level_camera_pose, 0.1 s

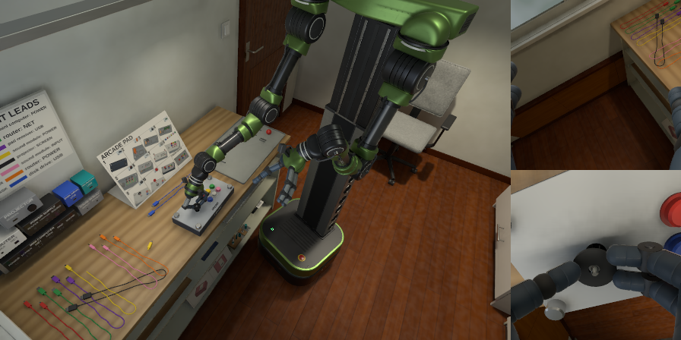R -195 1113 834, 1 100 -3, 66 2 75, 22, tips 0 -21 129, 12 17 130, -12 21 130. L 89 692 593, -61 53 -59, -49 34 80, 126, tips 0 75 145, 12 -75 147, -12 -74 146. Base. Camera 1184, 5 72 70, 100 -7 0
R451778458501600497566502575022t500500500i500500500m500500500 L522673398439553441451534580126t500500500i500500500m500500500 B500500500

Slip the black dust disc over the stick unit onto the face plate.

R451779458501600497566502575008t500503498i500499499m500496498 Lt500499500
